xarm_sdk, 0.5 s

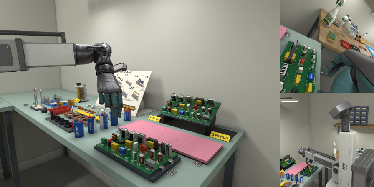R 619 -250 139, 1 0 -100, -31 -95 0, 40, tips 15 20 122, 24 75 123, 6 75 123, -8 31 78, -18 32 70. Base. Camera 302 -753 312, 64 74 -18, 76 -65 0
arm.set_servo_cartesian([619.2, -249.7, 139.5, -179.8, -0.4, -18.0])
arm.set_gripper_position(363)
arm.move_thumb(15.1, 20.5, 121.6)
arm.move_index(23.6, 75.3, 122.5)
arm.move_middle(6.4, 75.2, 122.8)
arm.move_ring(-8.4, 31.4, 77.8)
arm.move_little(-18.5, 32.3, 70.1)
base.move(0.0, 0.0, 0.0)

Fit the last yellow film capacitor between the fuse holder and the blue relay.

finish()
